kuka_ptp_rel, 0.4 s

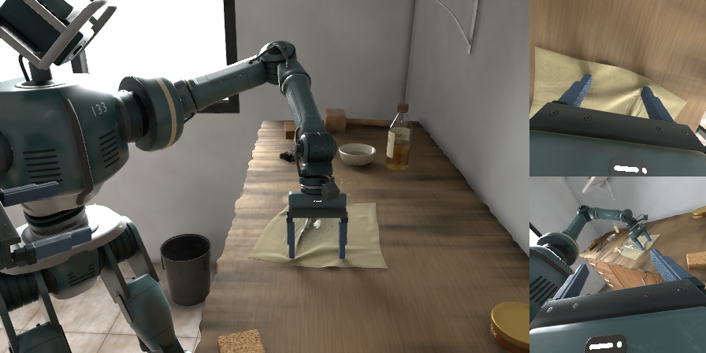R joints 20 36 2 128 -64 72 -22, 347 -111 1119, 4 100 -7, 97 -5 -24, 110. L joints -53 121 36 105 -72 47 -14, 477 302 916, 22 -23 -95, -72 -69 0, 89. Torso joints 371. Camera 960 -298 1417, -66 63 -40, 70 72 -2

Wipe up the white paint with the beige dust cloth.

L: PTP_REL {A1 -5.58, A2 11.60, A3 4.16, A4 -6.56, A5 4.07, A6 -2.84, A7 3.58}
L: GRIP(88.7)
